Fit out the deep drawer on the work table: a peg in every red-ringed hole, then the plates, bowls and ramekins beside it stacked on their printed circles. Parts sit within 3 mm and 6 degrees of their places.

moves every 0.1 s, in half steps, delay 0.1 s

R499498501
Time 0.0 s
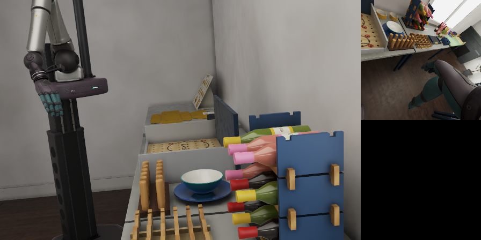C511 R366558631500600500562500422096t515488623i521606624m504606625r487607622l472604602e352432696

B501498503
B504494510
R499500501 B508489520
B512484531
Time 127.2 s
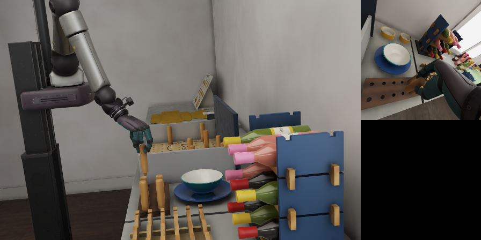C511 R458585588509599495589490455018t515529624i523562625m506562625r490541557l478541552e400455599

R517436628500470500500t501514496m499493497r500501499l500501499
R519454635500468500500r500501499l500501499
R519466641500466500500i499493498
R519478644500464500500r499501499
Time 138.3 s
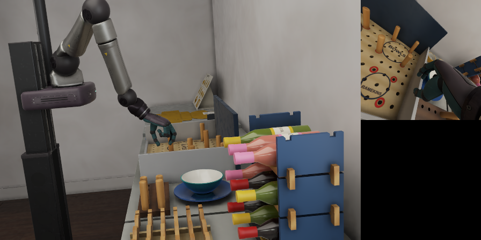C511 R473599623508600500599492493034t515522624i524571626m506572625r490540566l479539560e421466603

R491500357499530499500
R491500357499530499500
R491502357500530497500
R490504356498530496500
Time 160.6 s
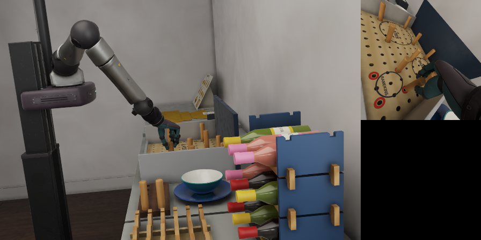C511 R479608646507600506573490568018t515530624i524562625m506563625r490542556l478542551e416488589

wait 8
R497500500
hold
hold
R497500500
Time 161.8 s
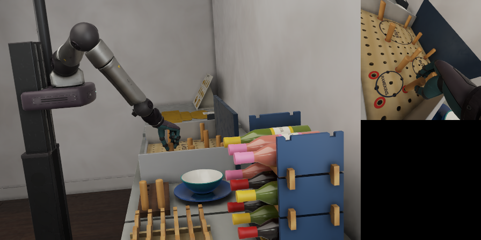C511 R479608646507600506573490568018t515530624i524562625m506563625r490542556l478542551e416489589

R497502500
R497506500
R497510500
R497512500
R499512501
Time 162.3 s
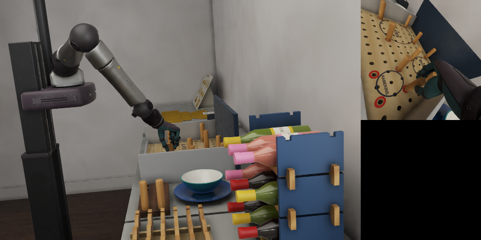C511 R479609646507600507573490568018t515530624i524562625m506563625r490542556l478542551e416491588

R499508501
R499506501
hold
hold
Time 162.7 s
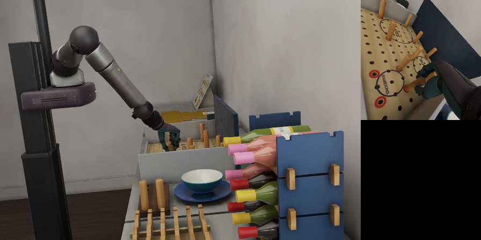C511 R479610646507600507573490568018t515530624i524562625m506563625r490542556l478542551e416492588

hold
Rt501506498i499496499m500497499
R499502499t500499500i500499500m500499500
R499500499t500498500i500502500m500502500
R499494499t500496500i500505500m500505500
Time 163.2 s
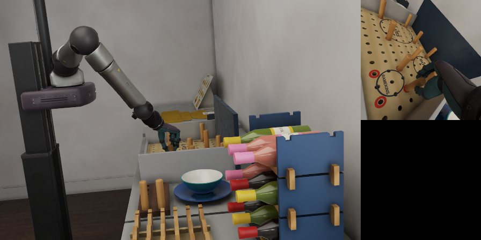C511 R479611646507600507573490568020t515528624i525562626m506564625r490542556l478542551e416492588

R499480499i500504500
R499462499
R499446499t500500501i500502500r500500503l500498504
R499442501t500501500i499502500r500499504l500499503
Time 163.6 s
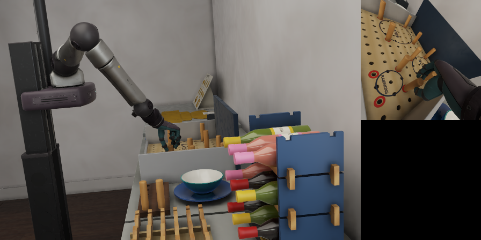C511 R479606645507600506573490568027t515525624i525567626m506568625r490542557l478541552e416486590

R499456501t500501500r500498507l501498506
Rl500500503
Rr500500504l500500503
Rr500500502l500500502
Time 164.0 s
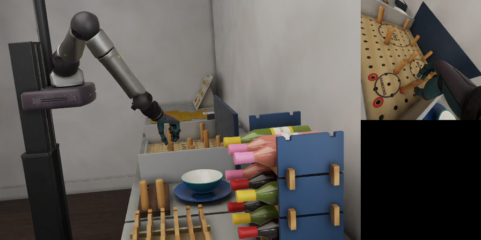C511 R479601645507600506573490568027t515526624i524568626m506568625r490541564l478540558e417479593

Rr500500502
hold
Rt500505500i500494500m500495500r500500501l501499501
R496500502497500503500r500500501
R496502502496500504500i500494500m500495500
R496502502495500506500t500504500i500494500m500495500
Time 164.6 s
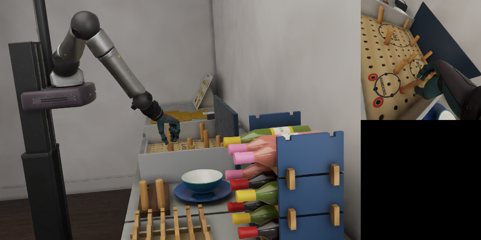C511 R479601645506600506573491568018t515530624i524563626m506564625r490540566l479539559e418478594

R497504500495502506500t500504500i500494500m500495500
R497504500495502506500t500504500i500494500m500495500
R497508500t500504500i500493499m500495500
R497514503497500503500t500504500i500493499m500495500
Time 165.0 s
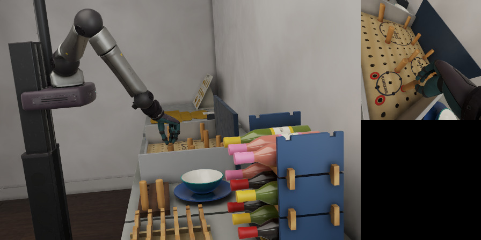C511 R479602645503600503574496567006t515535624i524555626m506557625r490540566l479539559e420477596

R499520504t500504500m500495500
R502526504t500504500m500495500
R502530504t500504500
R500540503t500505500
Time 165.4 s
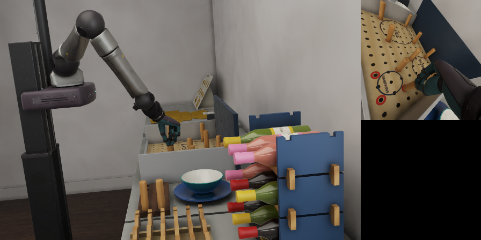C511 R479604646502600502574497568000t515538625i523548624m506551625r490540566l479539559e421480595

R500540500t500505498i500501500m500500499r500500499
R499532499t501507497i500499500m500499499r500500498l500501498
R497532497r500500497
R497532497r500500497l500500498
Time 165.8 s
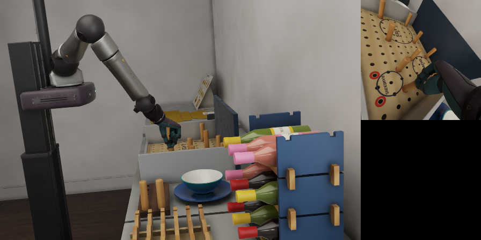C511 R479606647503600503574496568000t514539624i523546623m506549623r490540564l479540557e421483594

Ri500502501r500500497l500500498
hold
hold
R497498494t502505499i501505502m500502501r500501499
R497468492t502497500i502511502m500510502r500500501l501500501
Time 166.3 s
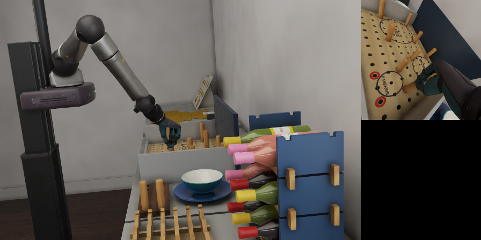C511 R479606646502600502574497568000t514539624i523548624m506550624r490541561l478540556e422482594

R496458472t501486500i502518502m501516501r500500502l501499502
R494456448501502499500t501483501i501518501m500518501r500499503l500500504e500434533
R489470418i500515500m500513500r500500502l500500502
R487482391501502499500r500500502l500500502
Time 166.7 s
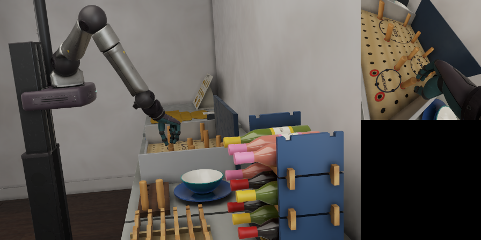C511 R479601640503600502574496567028t515525625i524567626m507568625r490540564l479539559e422472600

R486490375501504499500m500503500r500500502
R486494366503504497500i500502500e486492495
R484496362e481502485
R483496358503504497500e481512479
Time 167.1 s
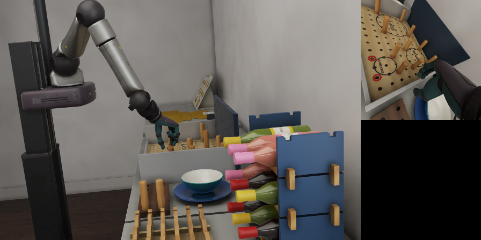C511 R477599616504600504575494565034t515522625i524571625m507571625r490540566l479539560e420469600

R483498358e485518478
R484498356500504497500e485526475
R483500355500504497500e485534472
R483502355e486544468
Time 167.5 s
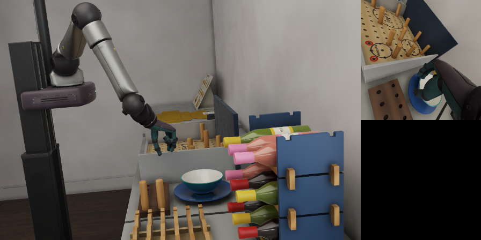C511 R475599595506600505576493564034t515522625i524571625m507571625r490540566l479539560e417473596

R481504353503504497500
R483506355
R483512358503504497500
R486518366
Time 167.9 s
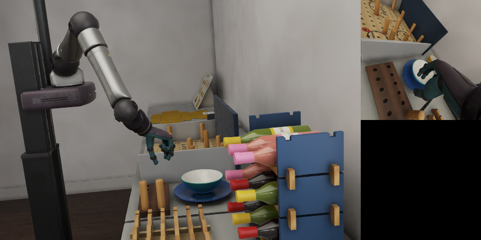C511 R473600571507600506578491562034t515522625i524571625m507571625r490540566l479539560e416483590

R487526391500504497500e486584468
R489530421
R493524455
hold
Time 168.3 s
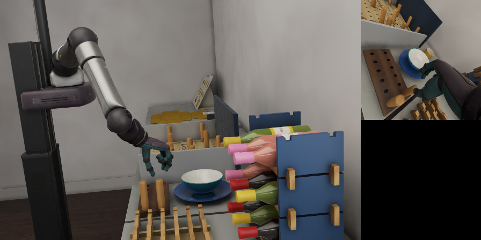C511 R472605556508599506578490561034t515522625i524571625m507571625r490540566l479539560e414495586

hold
hold
hold
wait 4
R497518500
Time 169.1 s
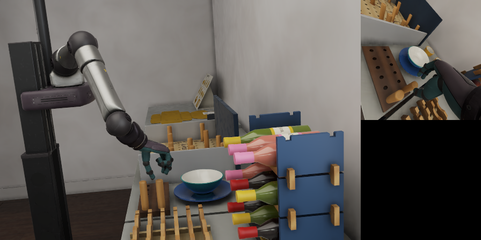C511 R472605555508599506579490561034t515522625i524571625m507571625r490540566l479539560e414496586

R497538500
R497552500
R496550502
R497534503
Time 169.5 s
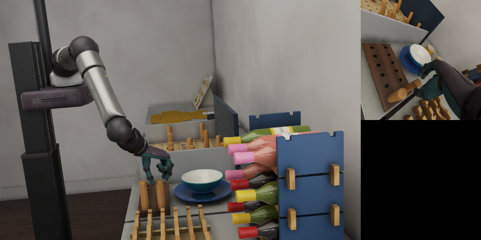C511 R471612555508599506579490561034t515522625i524571625m507571625r490540566l479539560e415502585

hold
R499506501
hold
hold
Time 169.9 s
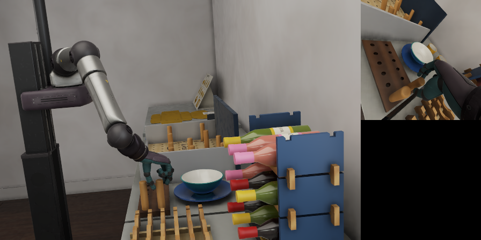C511 R471615555508599506579490561034t515522625i524571625m507571625r490540566l479539560e415505585

hold
Rt500507499i500495500m500495500
R497500503
Ri500495500m500495500
R499502501t500504500i500495500m500495500
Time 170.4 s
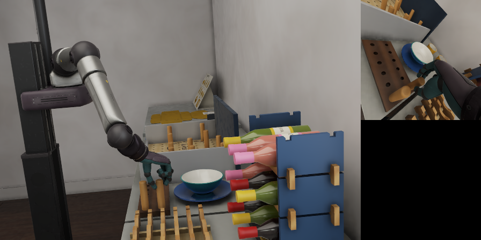C511 R471615555508599506579490561023t515528624i524567625m506566625r490540566l479539560e415505585

R499502501i500495500m500495500
R499502501t500498500i500495500m500495500
Rt500502499i499499499m500499499
R497498503t501509498i499498499m500498499r500501498l500501498
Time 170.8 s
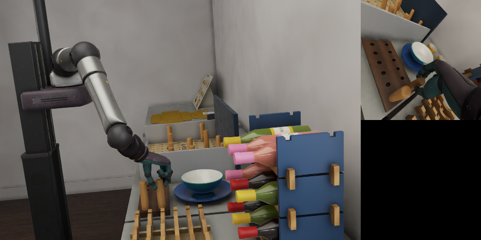C511 R471615555508599506579490561020t515527624i524563625m507562625r490540566l479539560e415505585

R499492501t501516496i499496498m500497498r500500497l501500497
R499484501i499494498m499495498l501500497
R499472501i499493498m499493497r500500497l501500497
R497458503i499492498r500500497
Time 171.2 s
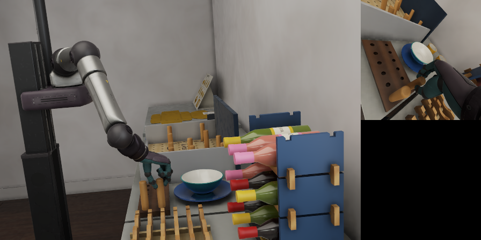C511 R471614555508599506579490561018t515531624i524564625m506563625r490540563l479539556e415503585

R497434506r500500497l500500498e490446499
R497410509i499493498m500494498r500500497l500500498
R495390523501496499500
R491378541501492499500t501513496r500501497l500501498
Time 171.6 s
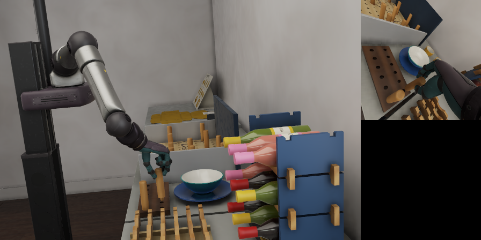C511 R471599557509599506578489562018t515531624i524563625m506563625r491540559l479539554e414492587

R490382570501486501500
R486394591501482501500e493382546
R482416612501478501500r499501499l500501499e490392548
R480434627500474500500e490404548
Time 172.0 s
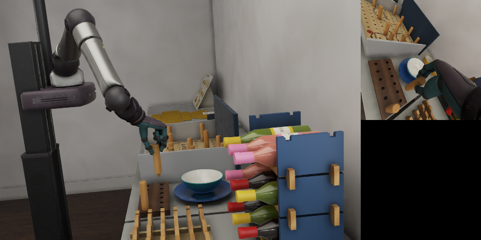C511 R469584568508599507573490568018t515531624i524564625m506563625r490541557l479541552e412472593

R480452638500472500500e495416550
R481464641500472500500r500501499l500501499e499428551
R479476642501472501500e502440548
R479484645501470501500e504448545
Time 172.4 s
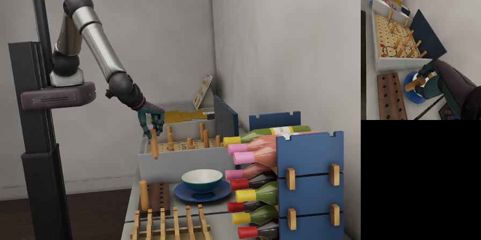C511 R467578591507599508561490578018t515531624i524564625m506563625r490542556l478542551e412460601

R478490646500470500500e506456544
R478496646500470500500e508462541
R478498646500470500500e511468541
R478500646500470500500e514474538
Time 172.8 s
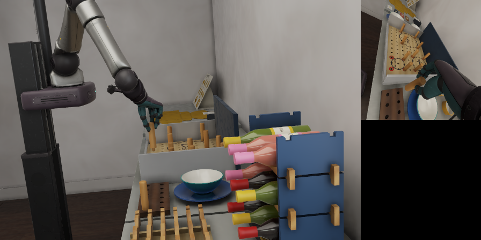C511 R463577617505600509546490588018t515531624i524564625m506563625r490542556l478542551e413453608

R478502644500470500500e517478538
R478506644500472500500e522486535
R478512644500472500500e528494532
R478520644500472500500e535504527
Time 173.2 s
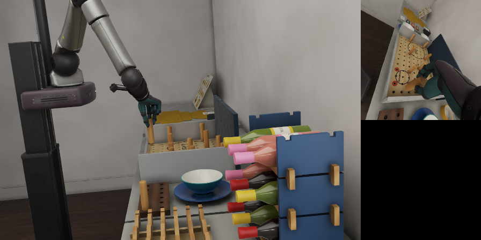C511 R460578637504600509533490594018t515531624i524564625m506563625r490542556l478542551e416450614

R479532639500472500500e545518520
R479546634501472501500e554534512
R483568618501476501500
R485588598501480499500
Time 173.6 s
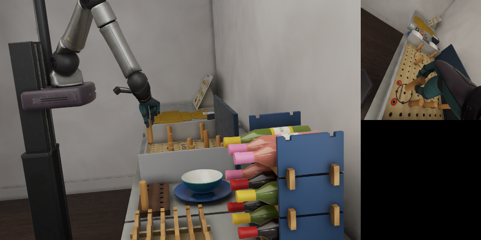C511 R457585659501600509518490598018t515531624i524564625m506563625r490542556l478542551e424455617

R489602564
R493606534e554608463
R495596511500498500500e540598463
R494578503
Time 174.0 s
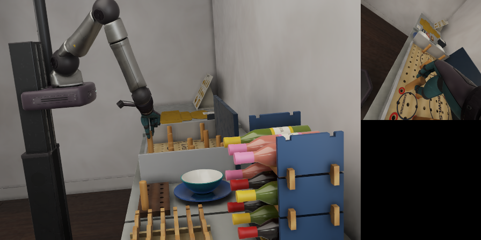C511 R456603667501600510513490599018t515531624i524564625m506563625r490542556l478542551e434471612

R497550500
hold
hold
hold
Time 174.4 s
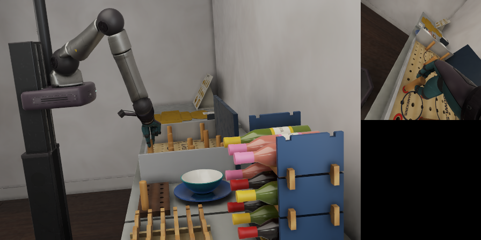C511 R455608667501600510512490599018t515531624i524564625m506563625r490542556l478542551e436477610

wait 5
R500500500
R501502499
R501506499
R500508500
R499512501
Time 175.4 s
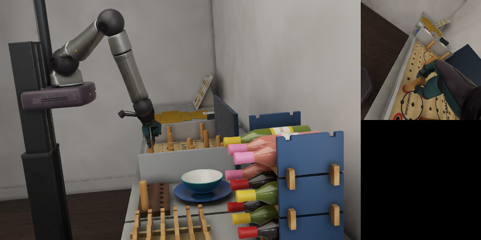C511 R456609667501600510512490599018t515531624i524564625m506563625r490542556l478542551e436478610

R497512500
R497510500
R497506500
hold
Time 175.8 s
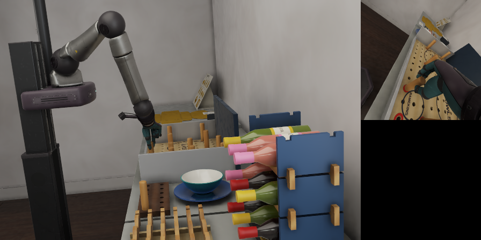C511 R456611667501600510512490599018t515531624i524563625m506563625r490542556l478542551e437480610

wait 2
Rt500507498i499496499m500497499
Rt500499500i500499500m500499500
R497498500t500498500i500502500m500502500
R497494500t500497500i500504500m500504500
R497480500i500503500m500503500
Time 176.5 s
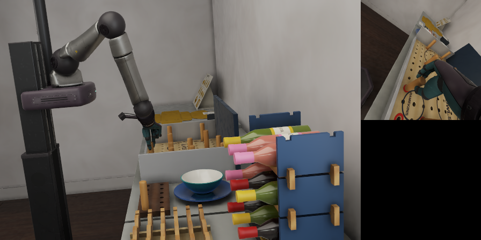C511 R456610667501600510512490599024t515528624i524566625m506566625r490542556l478542551e437480610

R497462503
R497448503m500501500r500498503l500500502
R499444501t500499500m500501500r500498506l501498505e481446515
R497458500i500501500m500501500l500499503
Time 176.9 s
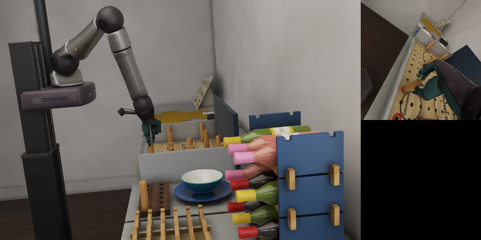C511 R456604667501600510512490599025t515527624i524567625m506567625r490540559l478541553e435473612

R497476500l501497504
Rr500500502l500499504
Rr500500502
Rr500500502l500500502
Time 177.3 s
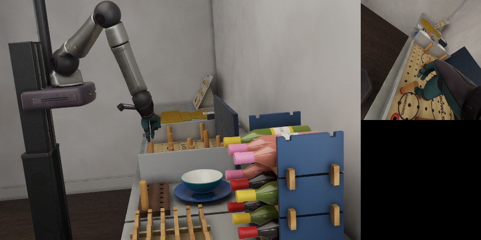C511 R456601667501600510512490599027t515526624i524568625m506568625r490540563l478539558e434470612

Rr500500502l501500501
Rt500504500i500495500m500495500r500500502
R499500499497500500500r500500502
R499500499494500500500i500495500
R499500499492500500500t500503500i500495500m500495500
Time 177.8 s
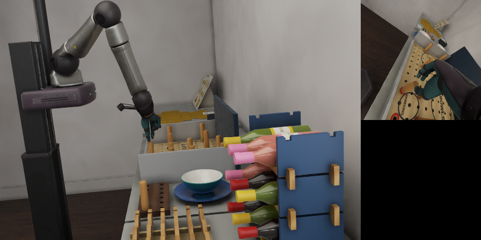C511 R456601667501600509512491599019t515529624i524564625m506563625r490540566l479539559e434470613

R500502500i500495500
R500504500493500502500t500503500i500495500m500495500
R499504499493500502500t500503500i500495500m500495500
R499504499t500503500i500495500m500495500
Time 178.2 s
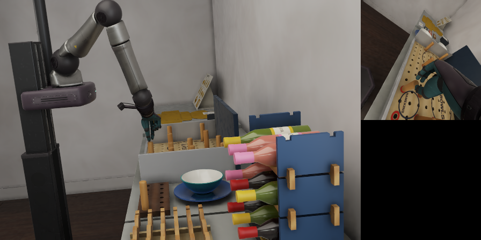C511 R456601667501600505512495599011t515532624i524558625m506558625r490540566l479539559e435468615

R497506500496500499500t500503500i500495500m500495500
R497514500t500503501i500495500m500495500
R499520501t500504501i500496500
R500526503t500504500
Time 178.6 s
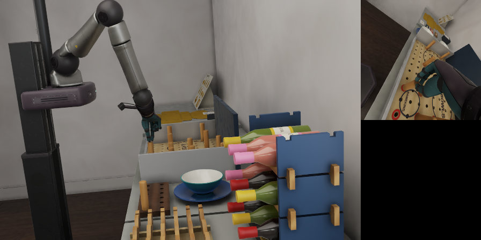C511 R456603667501600503512497599001t515536625i524552626m506552625r490540566l479539559e436470615

R502532504t500506500
R500540503t500504499i500501500m500499500
R499538501t501509497i499498499m500497498r500501498l500500499
R498534496i499497499m500496499r500500497l500500497
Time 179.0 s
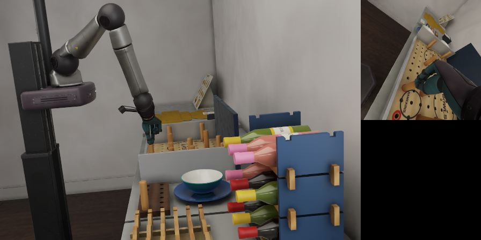C511 R456606668501600504512496599000t515539625i523549625m506550625r490540566l479539559e437473614

hold
R501534493r500500497
Rl500501498
hold
hold
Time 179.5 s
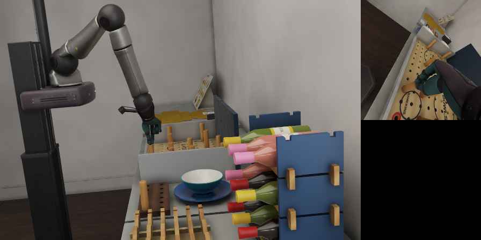C511 R456606668501600504512496599000t514538625i523547625m506547624r490540561l479540555e438473615

R501500493t501508498i501500500m500501500r500501500
R500470489t501499499i501509501m500510501r500500502l500500502e483466506
R500460470499506501500t501488500i502518501m501519502
R498456449501510501500t500482501i501519501m500522502l500500503
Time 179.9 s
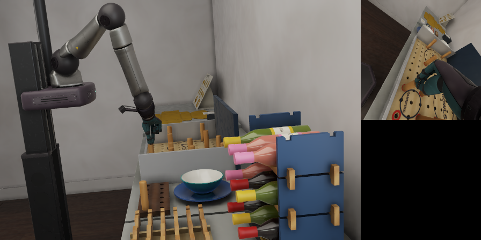C511 R457603666501600503513497599005t515536624i524555625m506557625r490540563l478540556e436470615

R496470417503516500500t500486500i500514500m500515500r500500502
R497482393501520499500i499509500e452482461
R499490376501524499500r500500502l500499501e448488454
R499494367501526499500t500499500e450496454
